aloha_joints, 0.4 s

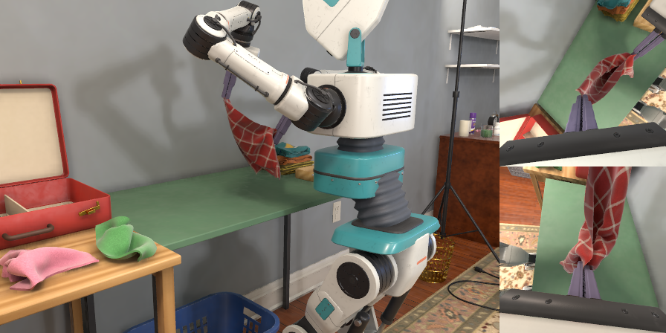R joints 105 44 -91 126 -87 62 7, 397 -24 195, 24 47 -85, 96 -23 14, 2. L joints 136 43 -94 108 -70 95 14, 436 171 363, 40 -2 -92, -72 -63 -29, 2. Torso joints 315. Base. Camera -621 1139 421, 69 -70 -20, -71 -70 0
[2.366, 0.756, -1.638, 1.887, -1.230, 1.650, 0.245, 0.02, 1.837, 0.761, -1.581, 2.207, -1.517, 1.075, 0.121, 0.02, 0.315, 0.000, 0.000, 0.000]

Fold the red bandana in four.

[2.301, 0.788, -1.648, 1.972, -1.233, 1.634, 0.184, 0.00, 1.810, 0.775, -1.598, 2.207, -1.511, 1.080, 0.076, 0.00, 0.315, 0.000, 0.000, 0.000]
